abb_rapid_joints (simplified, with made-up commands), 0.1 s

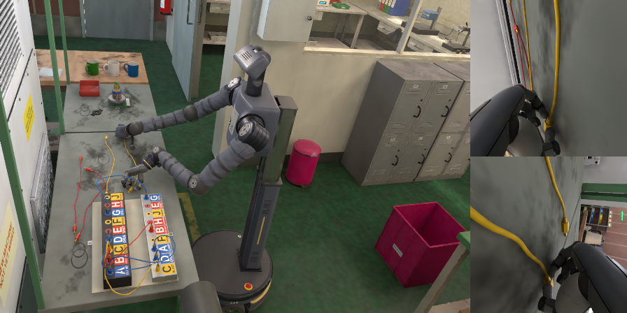R joints 42 24 -46 57 -12 -73 22, 649 -404 -2, -16 -75 -64, 99 -13 -9, 3, tips 17 34 107, 18 60 109, 6 43 74, -10 41 66, -21 39 60. L joints 35 3 -61 73 -24 -89 21, 577 85 -3, 14 75 -64, -96 26 9, 6, tips 18 -33 106, 18 -64 108, 6 -43 74, -9 -40 66, -21 -39 59. Torso joints 780. Base. Camera 430 1573 1237, -18 -81 -55, -98 12 14
T_ROB_R: MoveAbsJ [42.3,23.7,-46.1,57.2,-12.1,-73.1,21.5], v10, fine, tool0;
T_ROB_R: g_MoveTo 2.8;
T_ROB_R: Set_thumb [17.2,33.7,106.8];
T_ROB_R: Set_index [18.0,59.9,108.8];
T_ROB_R: Set_middle [5.8,43.1,73.7];
T_ROB_R: Set_ring [-9.7,40.7,66.3];
T_ROB_R: Set_little [-21.4,39.2,59.6];
T_ROB_L: MoveAbsJ [35.3,2.8,-61.1,73.4,-23.7,-88.6,21.0], v10, fine, tool0;
T_ROB_L: g_MoveTo 5.9;
T_ROB_L: Set_thumb [17.6,-32.6,106.4];
T_ROB_L: Set_index [17.6,-63.8,107.8];
T_ROB_L: Set_middle [6.3,-43.3,74.1];
T_ROB_L: Set_ring [-9.4,-39.7,65.6];
T_ROB_L: Set_little [-20.8,-38.9,59.5];
Set_torso [779.8];
Set_base [0.0,0.0,0.0];

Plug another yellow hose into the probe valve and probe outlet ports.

T_ROB_R: MoveAbsJ [40.4,25.3,-48.1,59.9,-14.9,-72.2,27.7], v150, fine, tool0;
T_ROB_R: g_MoveTo 0.0;
T_ROB_R: Set_thumb [19.7,49.7,96.2];
T_ROB_R: Set_index [22.0,42.3,96.6];
T_ROB_R: Set_middle [6.3,43.1,71.2];
T_ROB_R: Set_ring [-9.7,40.7,63.3];
T_ROB_R: Set_little [-20.9,39.2,57.1];
T_ROB_L: MoveAbsJ [33.5,4.2,-62.5,75.3,-27.4,-87.2,25.5], v80, fine, tool0;
T_ROB_L: g_MoveTo 1.7;
T_ROB_L: Set_thumb [17.6,-34.1,106.4];
T_ROB_L: Set_index [18.6,-58.8,107.8];
T_ROB_L: Set_middle [6.2,-43.4,74.4];
T_ROB_L: Set_ring [-9.5,-39.8,65.6];
T_ROB_L: Set_little [-21.1,-39.4,59.3];
Set_base [-0.1,0.0,0.0];
